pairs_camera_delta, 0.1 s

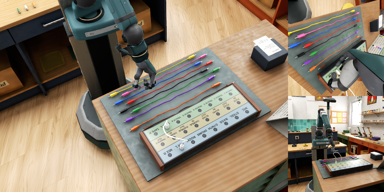R -5 -22 1201, -21 96 18, 76 4 65, 13, tips 17 27 106, 17 67 107, 6 43 75. Base. Camera 1147, -7 -58 -81

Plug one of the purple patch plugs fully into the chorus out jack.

position x=-12 y=+7 z=-1 rotation rx=+8.1 ry=-16.8 rz=-4.5 grip=+1 thumb thumb_x=+0 thumb_y=-1 thumb_z=+0 index index_x=+0 index_y=+0 index_z=+0 middle middle_x=+0 middle_y=+0 middle_z=+0 | base forward=+0 left=+0 turn_left=+0.0
